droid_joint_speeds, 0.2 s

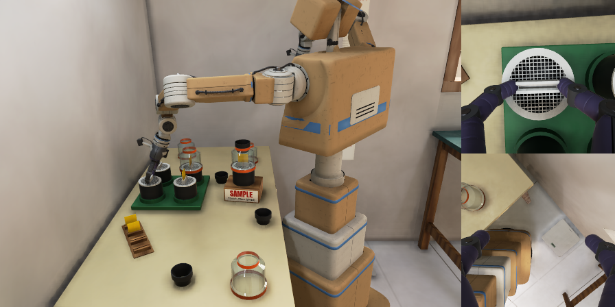R joints 137 44 -106 120 -84 20 -106, 390 -290 1126, 29 -1 -96, 0 -100 1, 107, tips 0 -62 146, 0 61 147. L joints 95 55 -117 85 -60 -18 -108, 469 509 873, 29 27 -92, 68 -73 0, 41, tips 0 29 146, 0 -29 146. Torso joints 521. Base. Camera -622 1067 1431, 69 -62 -37, -68 -73 -4

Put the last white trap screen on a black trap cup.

[0.00, 0.00, 0.00, 0.00, 0.00, 0.00, 0.00, 0.15, 0.000, 0.000, 0.000, 0.000, 0.000, 0.000, -0.04, 0.00, -0.01, 0.00, 0.04, -0.02, 0.00, 0.79, 0.000, 0.000, 0.000, 0.000, 0.000, 0.000, 0.000, 0.000, 0.000, 0.00]
